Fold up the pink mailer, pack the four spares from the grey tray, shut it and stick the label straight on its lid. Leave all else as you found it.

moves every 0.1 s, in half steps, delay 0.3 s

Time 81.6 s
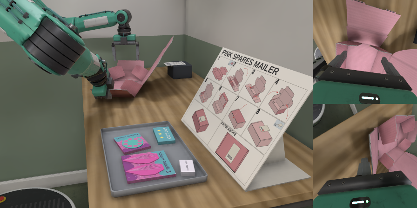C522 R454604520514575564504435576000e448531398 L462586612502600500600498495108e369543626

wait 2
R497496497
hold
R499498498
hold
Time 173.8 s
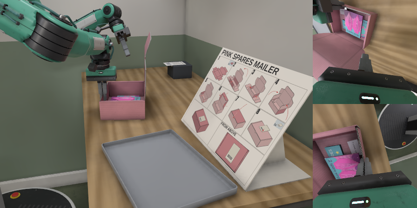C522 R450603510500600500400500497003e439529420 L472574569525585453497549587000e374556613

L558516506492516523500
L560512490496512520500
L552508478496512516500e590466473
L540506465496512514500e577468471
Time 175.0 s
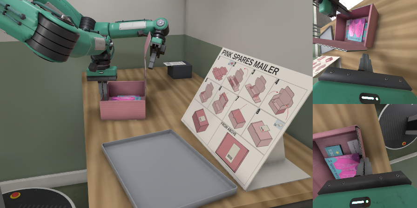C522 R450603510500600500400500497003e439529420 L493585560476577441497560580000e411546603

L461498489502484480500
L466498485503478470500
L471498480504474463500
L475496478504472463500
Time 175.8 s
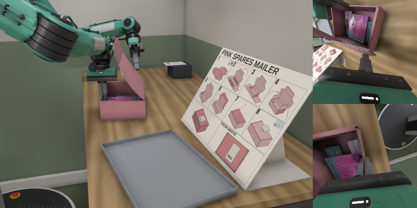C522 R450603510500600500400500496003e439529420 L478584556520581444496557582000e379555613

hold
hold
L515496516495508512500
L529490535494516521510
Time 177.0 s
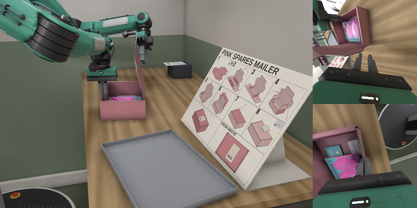C522 R450603510500600500400500497003e439529420 L486577571497578437541558570018e395545616

L482478503510546443500
L479478498509544441504
L477478494509544441500
L477478492509544441504
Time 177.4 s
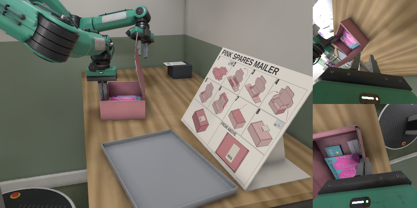C522 R450603510500600500400500496003e439529420 L484572575504581442583529547027e391542622

L476476490509544441500e446502514
L479478492509540445500e450504509
L486486494506524465500
hold
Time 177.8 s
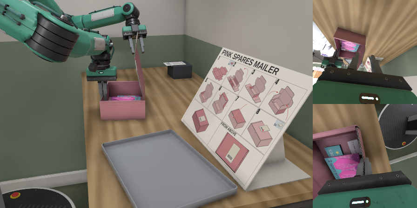C522 R450603510500600500400500497003e439529420 L479568574522579443598484515035e378542627

hold
hold
hold
hold
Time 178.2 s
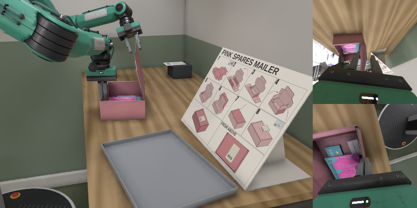C522 R450603510500600500400500497003e439529420 L477566573528577443595469504035e374542628

L510506478499498511500
L521516460498494520496
L520520454498496513500
L509518460499498504497
L504518463
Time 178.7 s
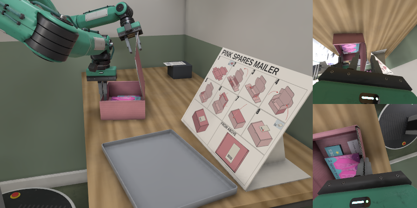C522 R450603510500600500400500497003e439529420 L479568570524578442596474506035e379543625

L504518463500500500497
L506518463
L504516465
L502510479
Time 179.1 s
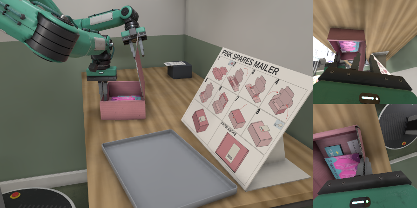C522 R450603510500600500400500497003e439529420 L482573562522579442597479508025e383547620

hold
L498498499
L498498499499500498496
hold
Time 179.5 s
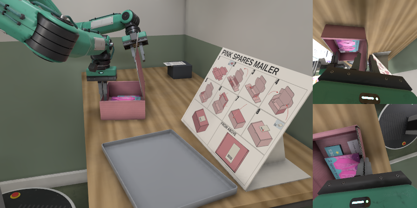C522 R450603510500600500400500497003e439529420 L483576556522579442597479508025e385549618

L498496499500500500496
hold
L498498499500500500496
hold
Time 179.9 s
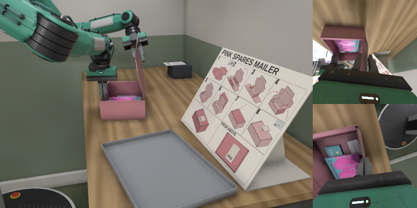C522 R450603510500600500400500497003e439529420 L483576556522578442597478508018e384549618

L497498497500500500496
hold
L498498499502500499497
hold
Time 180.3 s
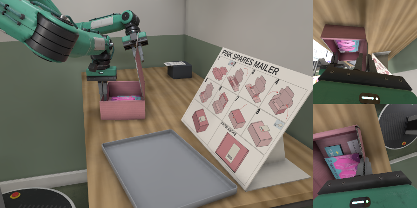C522 R450603510500600500400500497003e439529420 L483576556522578442597478508010e384549618

L498498499500500500497
hold
L499496498
hold
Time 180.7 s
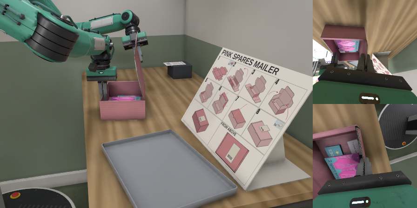C522 R450603510500600500400500497003e439529420 L483576556522579442597479507003e384549618

hold
L498496499499500498506
hold
hold
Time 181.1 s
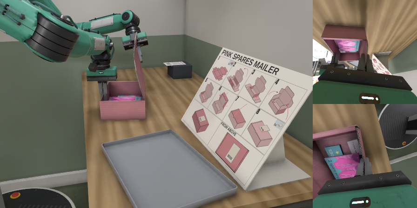C522 R450603510500600500400500497003e439529420 L483576556521579442597479507002e385549618

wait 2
L519496501499498523500
L535496500498498549500
L544500499496500557500
L542504500496500557500
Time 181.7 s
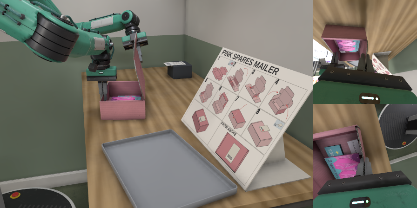C522 R450603510500600500400500497003e439529420 L483576556520579442598481508003e389548617

L533506498497496553500
L522506498501490544500
L501502496507472517500
L481496493514456492500
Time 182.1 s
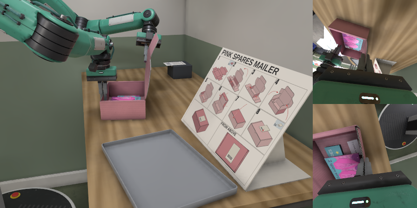C522 R450603510500600500400500496003e439529420 L493576557484578440596525507003e413542606

L471494494517450480500
L472494492518448478500e419530530
L478494490516446483500
L480496487514444490500
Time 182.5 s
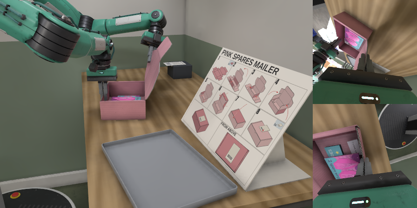C522 R450603510500600500400500497003e439529420 L493576556492581443590531532003e405545610

L481496487512442492500
L483496486510442493500
L483496486510444493500
L485498486509444495500e481534466
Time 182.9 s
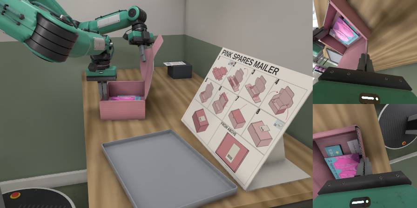C522 R450603510500600500400500497003e439529420 L488575555524587457570515569003e391550614

L488498487509444495500e492538452
L489498484509442495500
L493498485508442498500
L495498485506442500500
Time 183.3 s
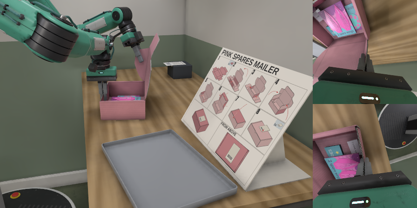C522 R450603510500600500400500497003e439529420 L486575552543588479534506594003e386557607

L497498484506442500500
L497498484506446500500
L497498489504468501500
L496498495501494502500
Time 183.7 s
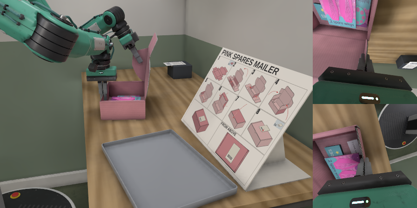C522 R450603510500600500400500497003e439529420 L485575550549587505490499600003e389564593

L493498504498526499500
L493500511496550495490
L491500513496560493500
L494500514496562493511
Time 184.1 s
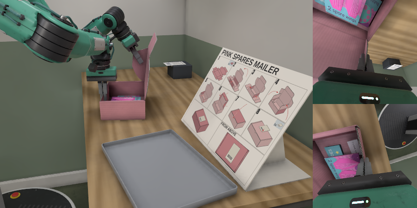C522 R450603510500600500400500497003e439529420 L485575548547587515474497597003e389565591

L495500512498562492500
L498496513498560494509
L490490516499554496500
L482484522499546496506
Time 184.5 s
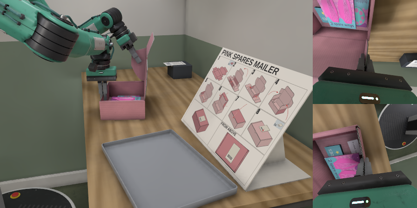C522 R450603510500600499400500497003e439529420 L483575551552584488520502598014e381558609

L471478528499530498500
L464472532499518498506
L460468533500514500500
L462470532500512500500
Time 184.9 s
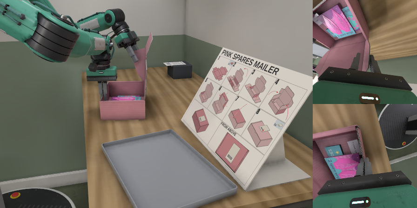C522 R450603510500600500400500497003e439529420 L481573556546583468555502583029e377547622

L477480520500508500500
hold
hold
hold
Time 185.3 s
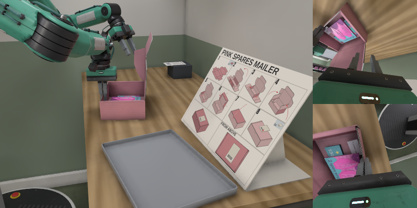C522 R450603510500600500400500497003e439529420 L473567563543582463563502578035e371539631

L498498499
hold
hold
hold
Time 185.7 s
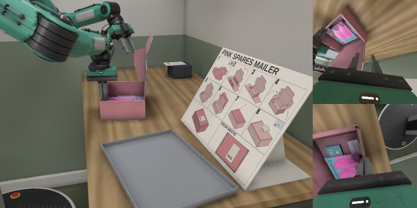C522 R450603510500600500400500497003e439529420 L473567563543582463564502577035e371539631

L500500521498506499503
L508502541493514496512
L523508529483536491500
L537514504475560485510e533516484
L544516493472570483500e559538459
L543514489470570482508
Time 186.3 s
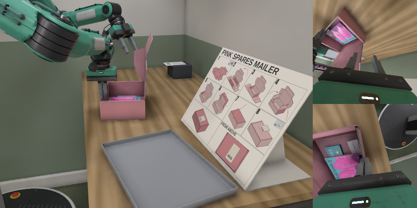C522 R450603510500600500400500497003e439529420 L474568569541580455570504571047e370536633

L537512483470566482500
L527512479474558483500
L517512468486534489500
L508512458
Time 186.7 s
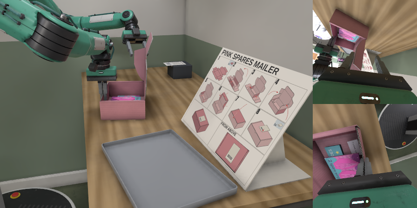C522 R450603510500600500400500497003e439529420 L484571568517561423597505526065e385544623

L499510454
L495506456
L493502454
L493500454
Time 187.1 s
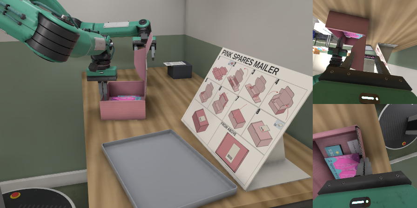C522 R450603510500600500400500497003e439529420 L488574561503553415600500504065e393547616

L497498455
L500498452
L508498450
L512496450499500498477
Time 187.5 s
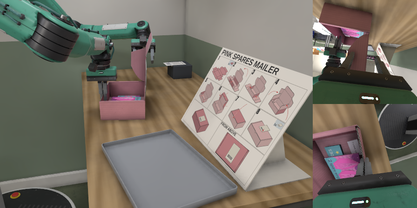C522 R450603510500600500400500497003e439529420 L487575551504553415600500504065e393549613

L507496467
L500498485500500500460
L496498495500498500480
hold
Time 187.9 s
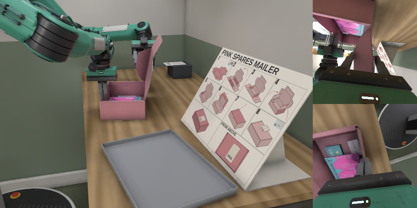C522 R450603510500600500400500497003e439529420 L489575541504553415600500504053e397551608

hold
L499498498500500500490
L499498498500500500490
L499498496500500500496
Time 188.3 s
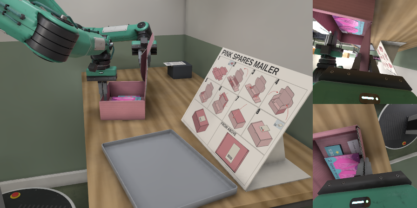C522 R450603510500600500400500497003e439529420 L489575540504553415600500505023e396552608

hold
L497498497500500500495
L495498497499500498495
L495498497
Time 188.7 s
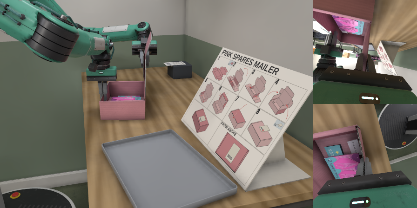C522 R450603510500600500400500497003e439529420 L489575540503553415600500504010e397551608

L495498497
hold
hold
hold
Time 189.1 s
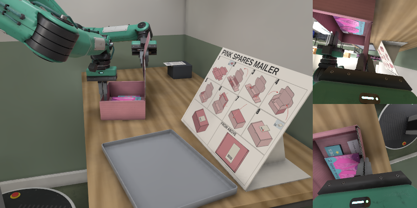C522 R450603510500600500400500497003e439529420 L488575540503553415600500503008e396552609

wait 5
R498498501500500500522 L499498496500496500500
hold
hold
hold
R497484497
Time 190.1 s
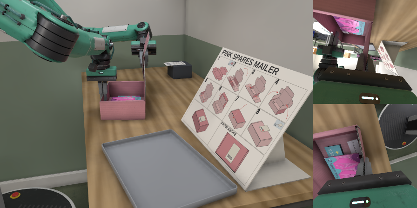C522 R450603510500600500400500497021e439529420 L488575540503553415600500504008e396552609

R497458497502498499500
R500442492
R502442480504498501500
R507450460513500502503e504476438
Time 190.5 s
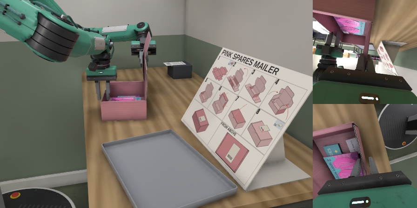C522 R450600510500600500400500497025e440528419 L488575540503552415600500504008e396552609

R511460440523500501500
R516466426530500502500
R520468419534500502500
R528470420534500502503
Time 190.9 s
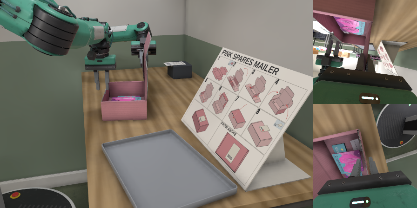C522 R452589504500600507400500496028e440523405 L488575540504552415600500504008e396552609

R537474428534500502500
R551476439536500502505 L498498501
R564480448538500501500
R574482455538500501505
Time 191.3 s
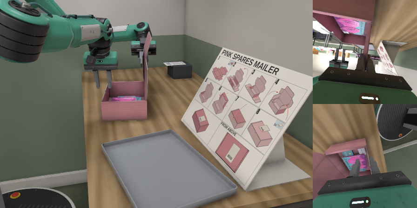C522 R457582487498595532400500496031e429521379 L488575540504552415600500504008e396552609

R582484461536500502500
R588484465538500501504
R588484465538502501500
R586484468538502501505e498526521
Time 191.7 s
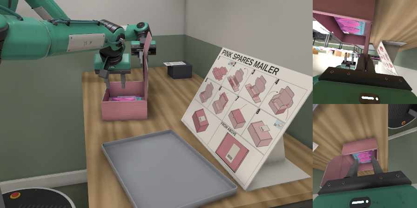C522 R472578476497582557400500495041e421523368 L488575540504552415600500504007e396552609

R584484473538500501500
R575488486529500500510
R566498503515500500500
R549502523504500499505
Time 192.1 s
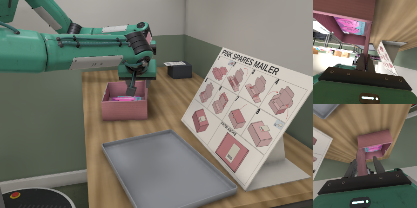C522 R493574468496562579400499496050e420528372 L488575540504553415600500504007e396552609

R532502538
R515502543
R501500546e517500530
R484498538e505502511
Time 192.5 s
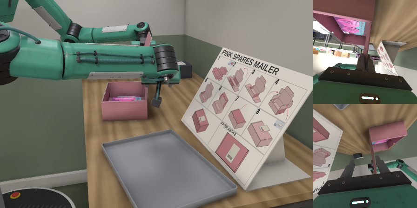C522 R506574470496553585400500495065e426531384 L488575540504552415600500504007e396552609

R464496519e490506488
R454500506e480508477
R452498508e481508479
R455498518e485508486
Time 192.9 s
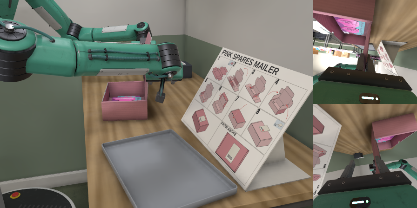C522 R505575479496553585400500496064e427531385 L488575540504552415600500504007e396552609

R459498525e490508495
R469498522e496506499
R483498513e499502502
hold
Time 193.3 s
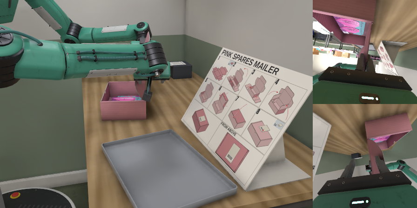C522 R496575482497554584400500496064e423533381 L488575540503553415600500504008e396552609

hold
hold
R490498516
R483498528
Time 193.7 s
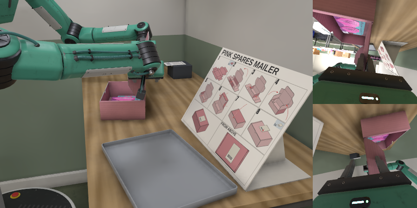C522 R493575484497554584400500496064e422533380 L488575540502553415600500503008e396552609

R484498536
R488498537
R493498538
R497496539
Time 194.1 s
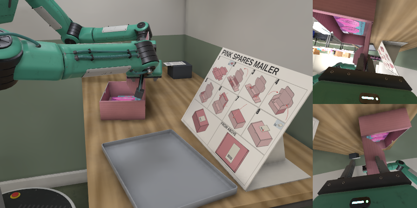C522 R491575489496554584400500496065e423534382 L488575540502553415600500503008e396552609

R504496541e521500534
R510498541502500499477e521498535
R506498527e514500527
R499498511500502500500e504502513
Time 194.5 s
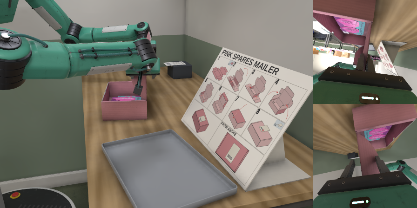C522 R491575497496553584400500495065e426534387 L488575540504553415600500504007e396552609

R496498501e501502504
hold
hold
R499498498500500500481
